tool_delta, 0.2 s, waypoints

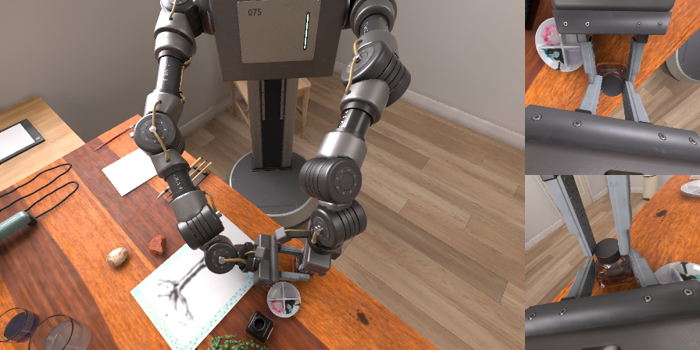R 84 671 239, 94 34 -1, -1 0 -100, 50. L 88 636 239, -17 98 4, 23 0 97, 31. Camera 1444, -2 79 61, 100 2 0

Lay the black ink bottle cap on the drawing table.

R500499500500500500490 L499499500504500479469
